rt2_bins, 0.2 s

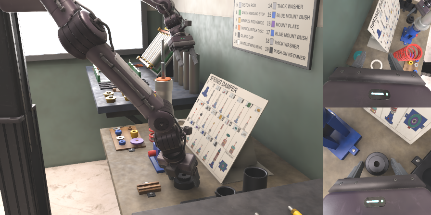R 488 -192 20, 24 41 -88, 86 -50 0, 81. L 545 315 301, 30 -51 -81, -86 -50 0, 66. Base. Camera 424 -1138 575, 0 95 -31, 100 -1 -3

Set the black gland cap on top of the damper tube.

0 128 128 128 128 128 128 121 128 128 128 128 128 128 102 128 128 128
